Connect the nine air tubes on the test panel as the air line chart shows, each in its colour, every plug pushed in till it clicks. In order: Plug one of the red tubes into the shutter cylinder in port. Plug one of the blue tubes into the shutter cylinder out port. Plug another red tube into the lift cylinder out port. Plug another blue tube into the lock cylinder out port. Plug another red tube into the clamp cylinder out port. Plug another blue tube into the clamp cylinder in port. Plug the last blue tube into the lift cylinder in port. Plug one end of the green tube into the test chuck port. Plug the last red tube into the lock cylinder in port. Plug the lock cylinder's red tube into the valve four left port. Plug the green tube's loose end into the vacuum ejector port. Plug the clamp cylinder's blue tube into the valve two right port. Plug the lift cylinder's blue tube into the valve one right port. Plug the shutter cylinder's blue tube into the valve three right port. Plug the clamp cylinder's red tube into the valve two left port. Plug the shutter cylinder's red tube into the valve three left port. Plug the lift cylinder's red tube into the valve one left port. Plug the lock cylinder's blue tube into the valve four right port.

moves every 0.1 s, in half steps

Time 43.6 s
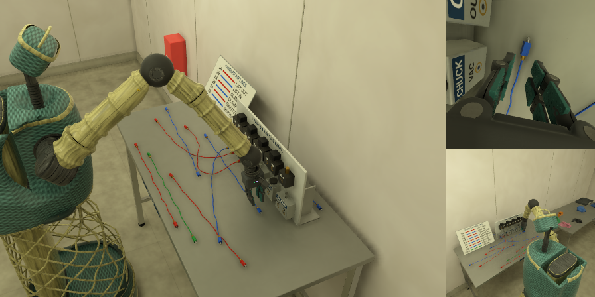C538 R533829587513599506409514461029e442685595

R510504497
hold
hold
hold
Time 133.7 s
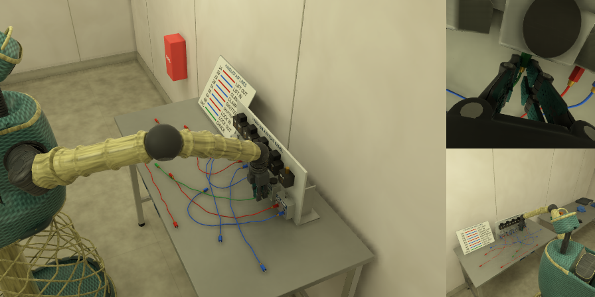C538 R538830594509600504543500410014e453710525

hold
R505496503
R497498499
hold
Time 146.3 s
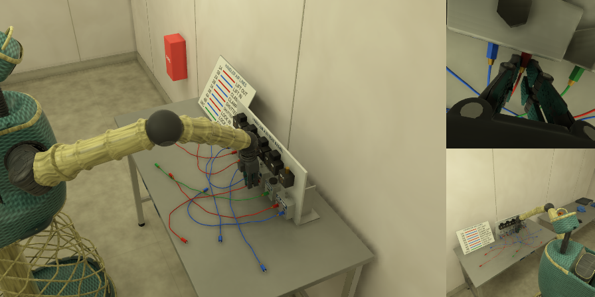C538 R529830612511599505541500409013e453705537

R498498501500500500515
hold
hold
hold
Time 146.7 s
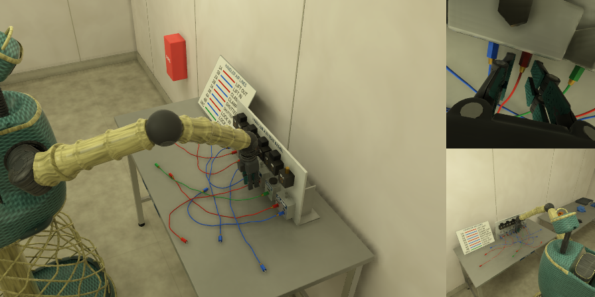C538 R529830612511599505541500409029e453705537

R497494499
R486476494
R467458483500504500500
R444446461499516503500
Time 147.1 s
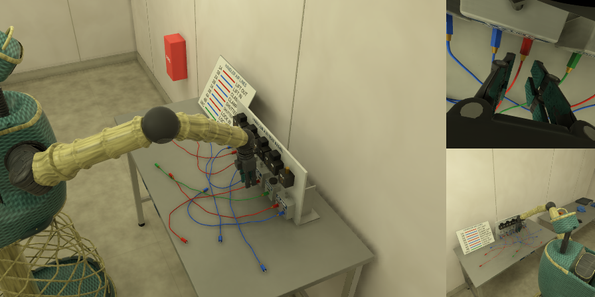C538 R524824609511599505538500408029e450701535

R423450442499530503500e456428453
R414470426499540504500e453430450
R409490417498546507500e453436458
R409502415498548507500e453442464
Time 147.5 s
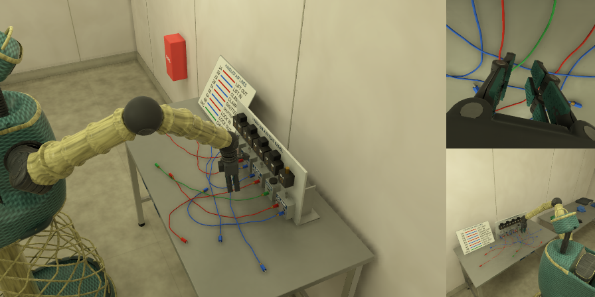C538 R506819593509600502509501400029e440685524

R409506415498548507500
R408506414499548509500
R408508414500548508500e455454470
R410510413500548506500e454456468
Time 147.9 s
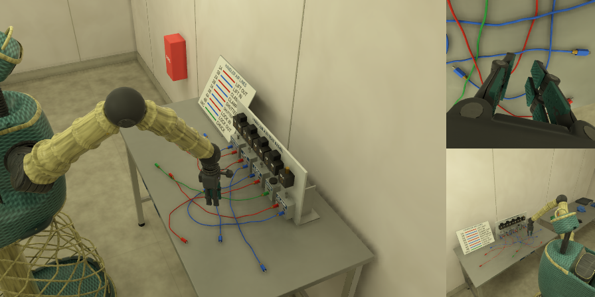C538 R486820574505600500473501404029e429674518

R410510413500546506500
R410510415500546506500
R412514419502544506500e458466480
R422518426502534506500e468478479
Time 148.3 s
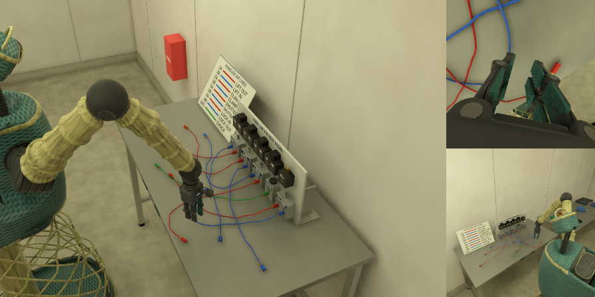C538 R468823556502600500444501417029e419665513

R433522435499524504500e477484488
R446526448499514503500e489492497
R459526463499506503500e499498504
R473520475e504500507
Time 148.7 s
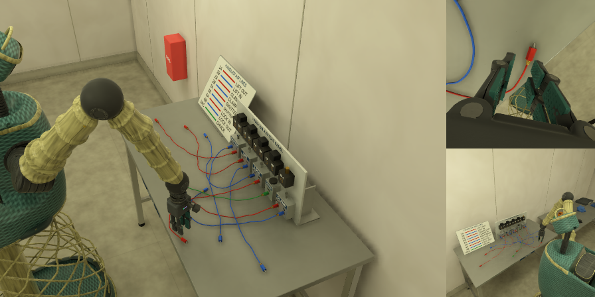C538 R457828546500600501437501423029e416663511

R482514483e504500505
Re501500504
R496502499
hold
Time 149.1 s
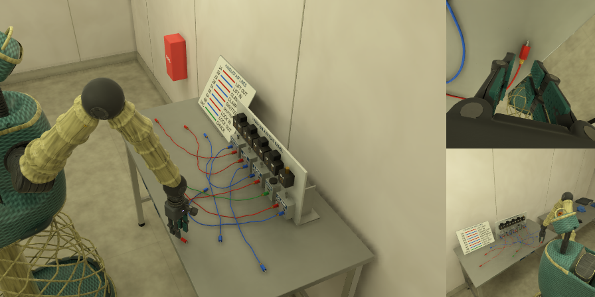C538 R456830544500600500437500423029e417663512

hold
R500512500
R500526500
R500534500
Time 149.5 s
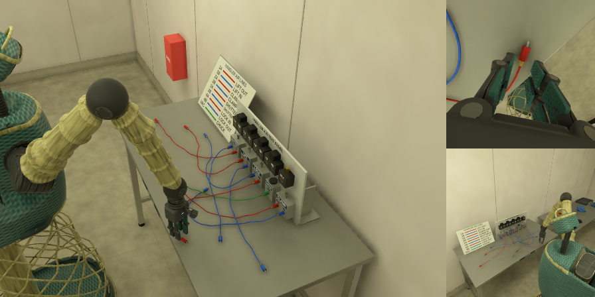C538 R456834544500600500437500423029e419664514

R502534499
R500528500
R500518500e517512514
R500508500e508506504
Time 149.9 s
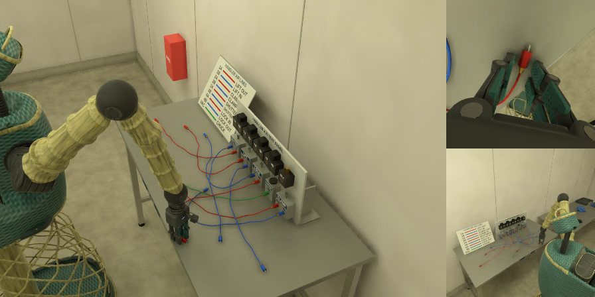C538 R456839544500600500437500423029e424668518

Re503502501
hold
hold
R499500503500502500471
hold
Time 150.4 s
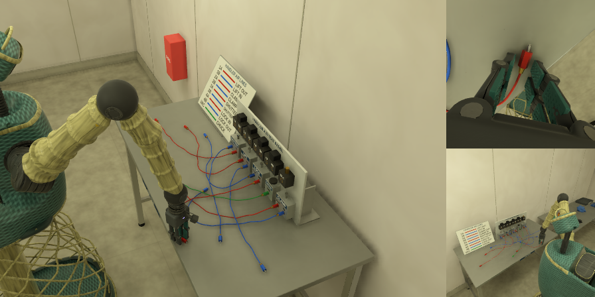C538 R456839544500600500436500423023e425668519

hold
R500500500
R500496500
R506476505500498500500e483490478
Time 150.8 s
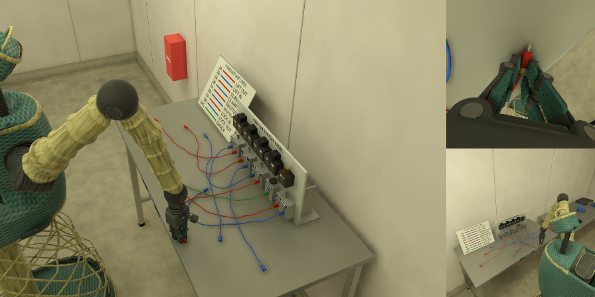C538 R456839544500600500436500423014e425668519

R514452510500494500500e467480460
R528426523500482500500e456478438
R542410535500468500500e456484428
R557408547498460501500e468498430
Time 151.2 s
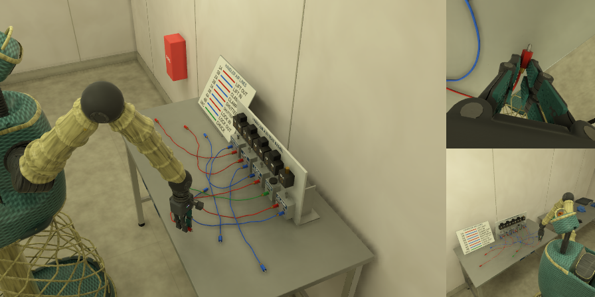C538 R462824549500600500447500415013e416664507

R567414552498456501500
R575418558500454500500
R576422562500456500500e513522475
R579428563500456500500e526528488
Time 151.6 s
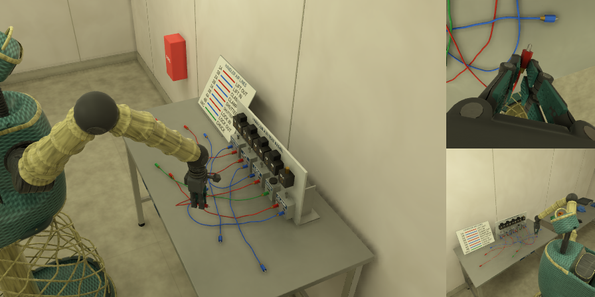C538 R475808559500600500474500404014e415667498

R581434565500456500500e532528502
R584438566502456499500e538530513
R584440568502456499500e541528525
R587448569500458500500e547530538
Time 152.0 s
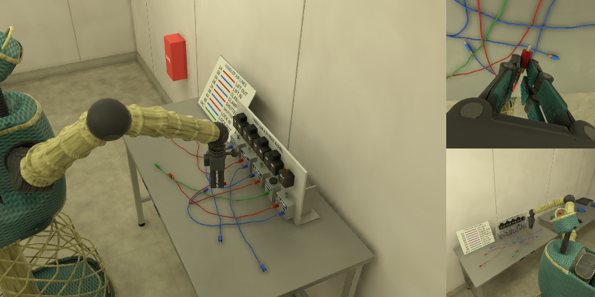C538 R495792575499600500510500401014e423673501

R590460568499462498500e550534547
R591482562501468497500
R584500555501476497500
R573514546499484498500
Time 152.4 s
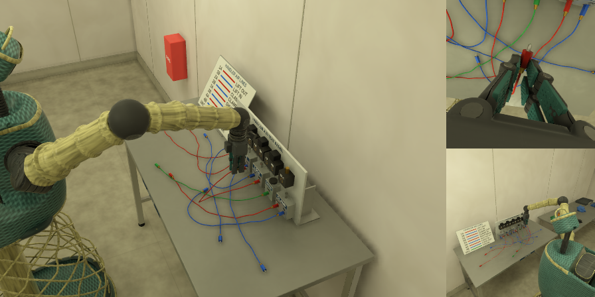C538 R514787588499600500534500406014e434680513

R563520539499488498500e540540548
R549520531501492497500
R541518523502494499500
R530512516
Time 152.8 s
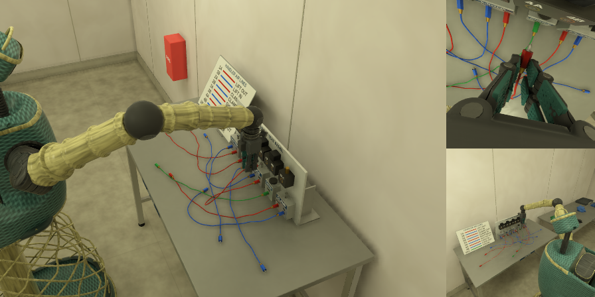C538 R525791594500600500540500408014e441688522

R519508513499498498500
R509504508
hold
hold
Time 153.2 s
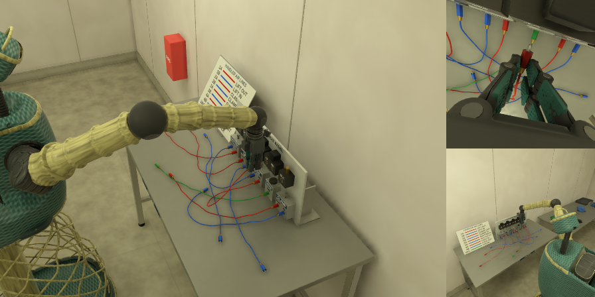C538 R529792597500600500541500409014e443690525

hold
R503498510500498500500
R510498518
R514500519
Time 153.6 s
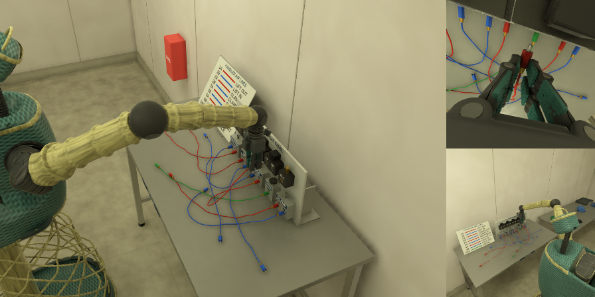C538 R530792598500600500542500409014e443690527

R517500514
R513500508
R511498507
R508498506500498500500
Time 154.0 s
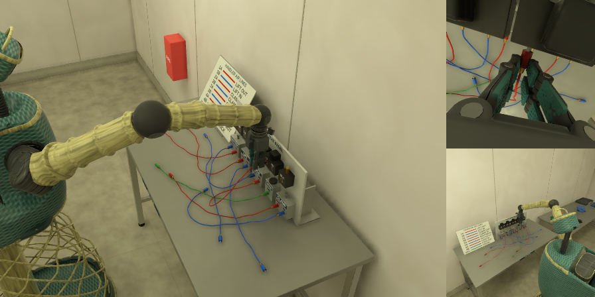C538 R533792600500600500542500409014e445692530

R510498505
R510498505
R513500507
R513500507
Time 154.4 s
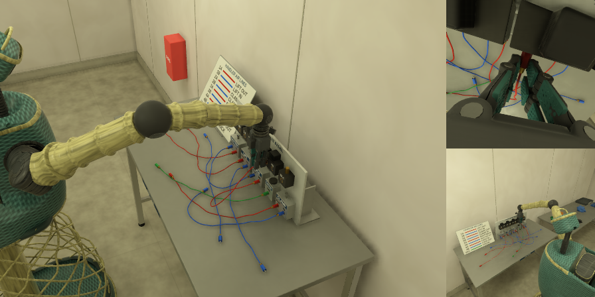C538 R534792601499600500543500410013e446693532

R515500508
R513500507
hold
R505500503
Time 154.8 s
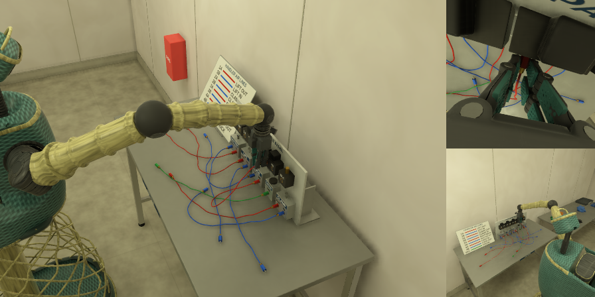C538 R535792601498600499543500410013e446694533

R497500499
Re499498484
hold
hold
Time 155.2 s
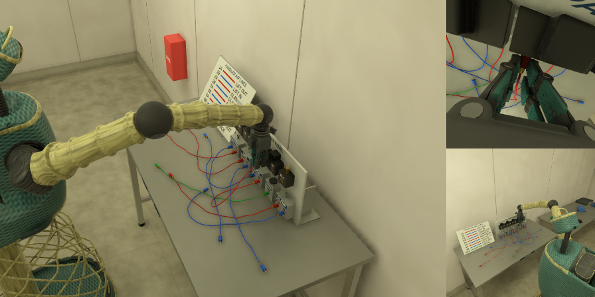C538 R535792601500600500543500410013e446694531

hold
R498498501500500500515
hold
hold
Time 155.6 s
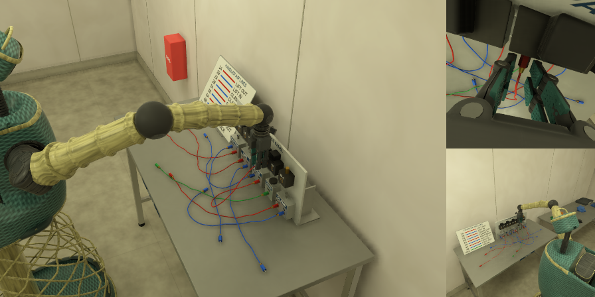C538 R535792601500600500543500410029e446694531

hold
R491488499
R479468494
R450452495500490500500
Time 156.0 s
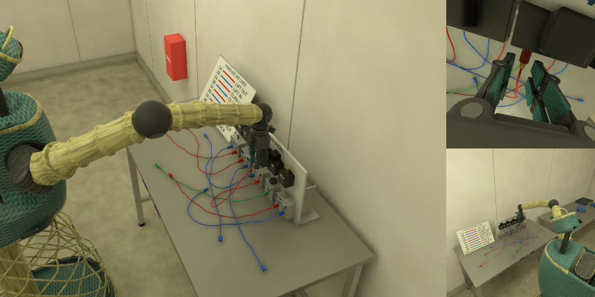C538 R534791601500600500543500410029e445691529

R415448502500472500500
R392466515500456500500e462460447
R384496530501444502500e474476458
R386526544499438503500e487490477
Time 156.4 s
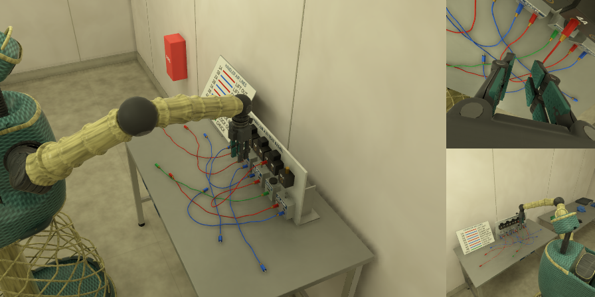C538 R512783603500600500568500426029e437682519

R392542551499440503500e498498492
R393552554499442503500e505506503
R394554556501442502500e508508512
R394556556501442502500e510510520
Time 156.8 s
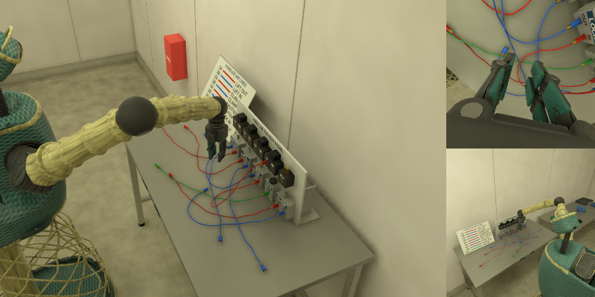C538 R489793614500600499593500462029e437682520

R396556558500440500500e512510526
R398554557500442500500e516512533
R396556556501442502500
R396554556501442502500
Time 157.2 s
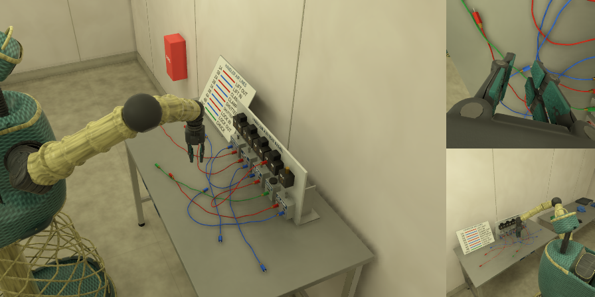C538 R466805626501600499600499505029e440684528

R398554555501442502500e517516553
R398554555501442502500e517520560
R400556554503446501500e515520569
R404554553503452501500e513518574
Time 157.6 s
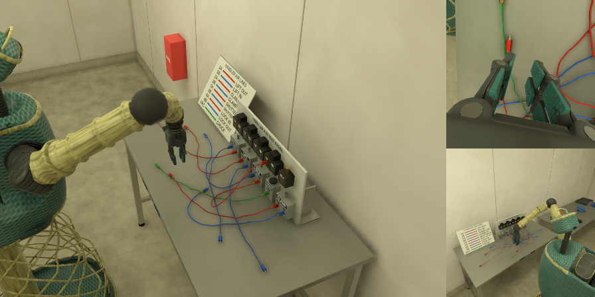C538 R444817638500600500589500546029e443687542

R412548548501460502500e508518573
R427544540500472500500e504516568
R441538531
R455528524503496501500
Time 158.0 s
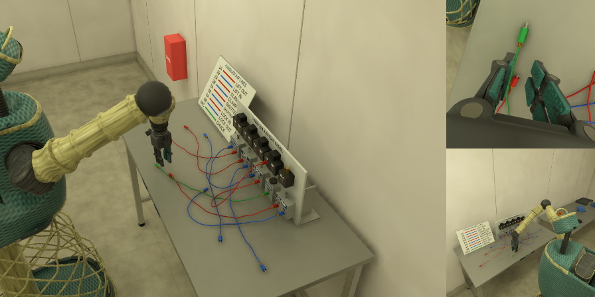C538 R429826646501600499577500564029e443690558

R469520516
R484512509
hold
R498500501
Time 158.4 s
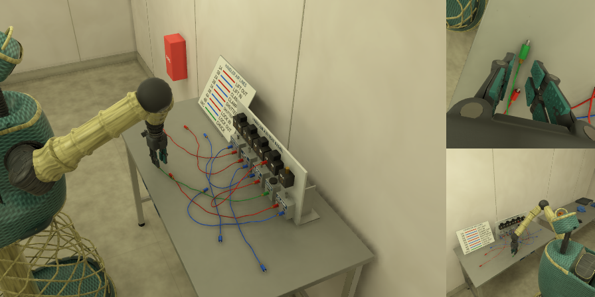C538 R424830649500600500576500564029e443691562

hold
hold
Re489488512
Re468462533
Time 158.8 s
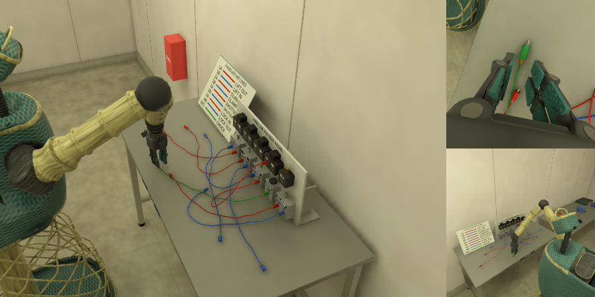C538 R424830649500600500576500564029e442690563

Re451446551
Re444444555
Re444448555
R500498500e443454553
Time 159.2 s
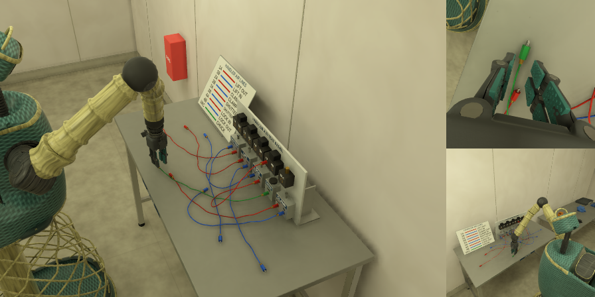C538 R423830649500600500577500564029e431678574

Re445460553
Re447466550
Re448470548
Re451474545
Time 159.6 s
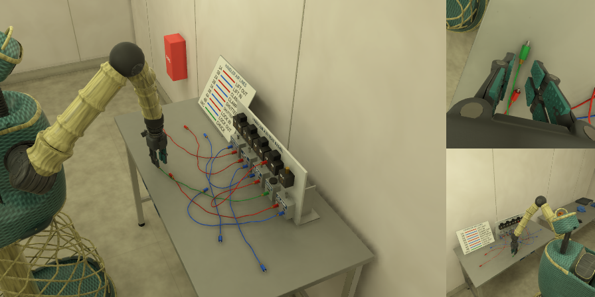C538 R423830649500600500577500564029e420670585

Re452478542
Re454482542
R500498500e461484535
Re477490522
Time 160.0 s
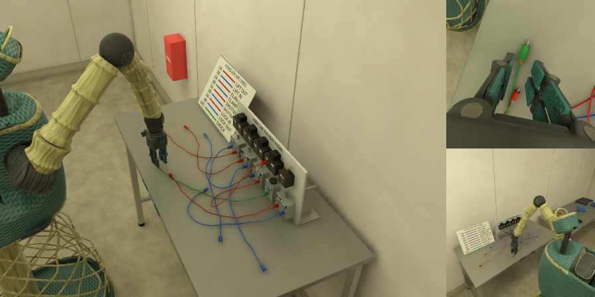C538 R423830649500600500577500564029e410666593

hold
hold
hold
hold
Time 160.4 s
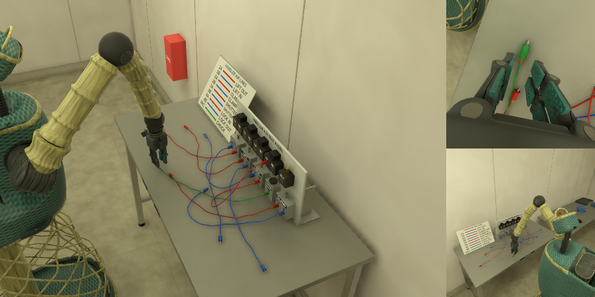C538 R424830649500600500577500564029e409666594

R498512501
R498526501500502500500
R499536503500504500500
R499536503500504500500
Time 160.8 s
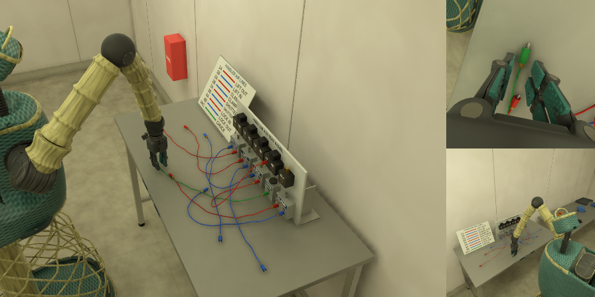C538 R423835649500600500577500563029e410669598

R498530501500504500500
R499520498
hold
hold
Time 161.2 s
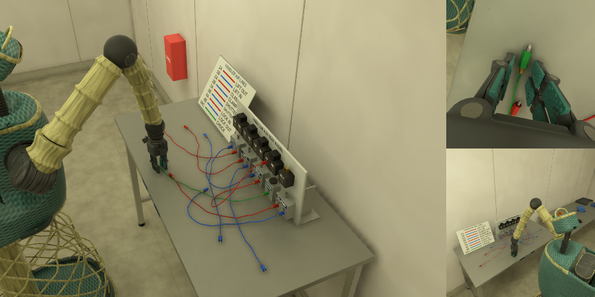C538 R423839649500600500579500562029e411672602

hold
R498500501500500500471
hold
hold
